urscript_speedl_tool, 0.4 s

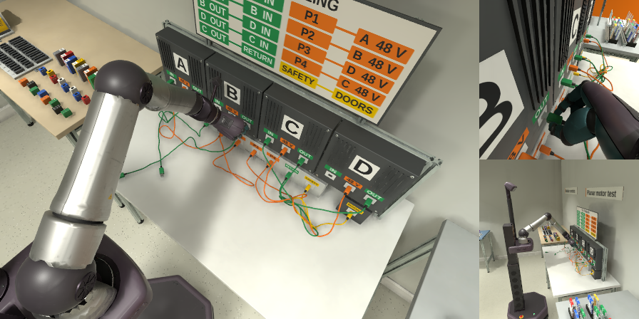R 33 788 672, 32 84 44, 83 -3 -56, 5, tips 16 32 124, 16 59 126, 6 45 62, -10 43 56, -22 42 51. Base. Camera 1760, 2 83 56, 100 -3 0

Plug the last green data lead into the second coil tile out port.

speedl(in_tool([0.000, 0.000, 0.000, 0.00, 0.00, 0.00]), a=5)
rq_move(255)
set_thumb([0.004, 0.025, -0.011])
set_index([0.005, -0.024, -0.013])
set_middle([0.000, 0.000, 0.000])
set_ring([0.000, 0.000, 0.000])
set_little([0.000, 0.000, 0.000])
set_base([0.000, 0.000, 0.000])
